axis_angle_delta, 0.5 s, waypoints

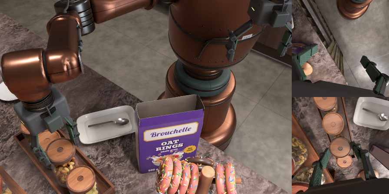R 658 -621 159, -1 1 -100, -58 82 1, 73. L 507 -66 269, 0 0 -100, 0 100 0, 138. Camera 1088 -459 783, -67 10 -73, 14 99 0

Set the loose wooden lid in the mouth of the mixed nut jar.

right position: 0.6 -0.1 -0.9; rotation: -0.67 -0.67 0.30 0.8; gripper: 5.8
left position: -0.1 0.0 0.0
